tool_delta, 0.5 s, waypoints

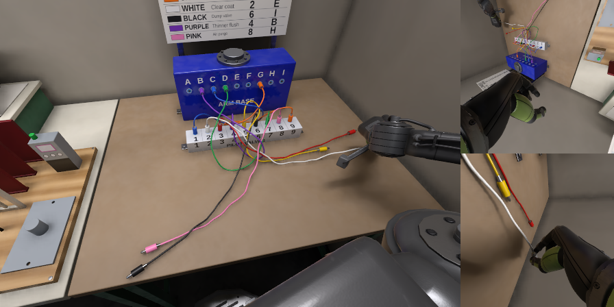R 437 447 425, 70 71 11, -14 -2 99, 1, tips 15 35 124, 16 58 126, 7 45 63, -10 42 56, -22 42 51. L -418 23 399, -37 59 72, -84 -54 2, 14, tips 15 -26 124, 15 -68 126, 6 -43 74, -10 -40 66, -21 -39 60. Base. Head -26 49. Camera 505, 0 75 66, 100 0 0

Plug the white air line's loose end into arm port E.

R511524441465511479499t502516495i503483494m500500500r500502499l501500500 L500500500500500500499t501501500i500500500m500500500r500500500l500500500 B500500500 E501500
